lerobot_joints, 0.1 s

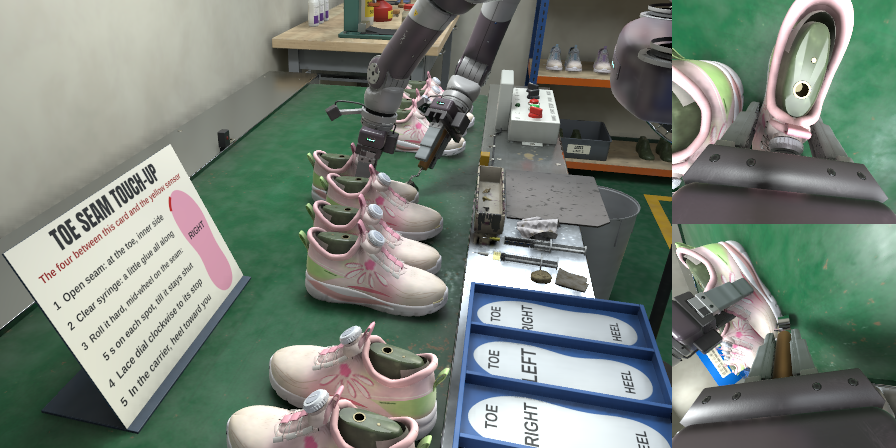R joints 13 54 60 49 -103 -47 -63, 470 -122 62, 21 69 -69, -25 -65 -72, 22. L joints -24 79 18 44 -14 32 -133, 563 -3 38, 18 6 -98, 21 -98 -3, 68. Torso joints 846. Base. Camera 149 1017 512, 38 -80 -46, -91 -42 0
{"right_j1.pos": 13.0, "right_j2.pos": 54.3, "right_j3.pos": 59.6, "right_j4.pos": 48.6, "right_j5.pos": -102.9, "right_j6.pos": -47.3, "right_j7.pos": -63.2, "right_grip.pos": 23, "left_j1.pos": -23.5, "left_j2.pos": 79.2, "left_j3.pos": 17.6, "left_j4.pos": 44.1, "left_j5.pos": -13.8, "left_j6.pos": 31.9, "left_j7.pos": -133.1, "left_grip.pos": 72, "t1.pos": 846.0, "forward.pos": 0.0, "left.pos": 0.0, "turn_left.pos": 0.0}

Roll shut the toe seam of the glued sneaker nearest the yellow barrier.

{"right_j1.pos": 11.6, "right_j2.pos": 57.2, "right_j3.pos": 58.5, "right_j4.pos": 46.7, "right_j5.pos": -102.0, "right_j6.pos": -49.2, "right_j7.pos": -62.7, "right_grip.pos": 13, "left_j1.pos": -23.4, "left_j2.pos": 80.4, "left_j3.pos": 17.5, "left_j4.pos": 43.5, "left_j5.pos": -11.7, "left_j6.pos": 31.1, "left_j7.pos": -132.6, "left_grip.pos": 61, "t1.pos": 844.9, "forward.pos": 0.0, "left.pos": 0.0, "turn_left.pos": 0.0}
